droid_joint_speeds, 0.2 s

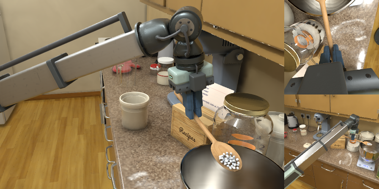R joints 27 114 217 217 4 -105 59, 847 -395 249, 17 -1 -99, -98 -9 -16, 10. Camera 608 -926 552, 18 89 -41, 98 -19 1

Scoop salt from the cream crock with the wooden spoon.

[0.21, 0.01, 0.020, 0.021, 0.74, -0.04, 0.19, 1.00]
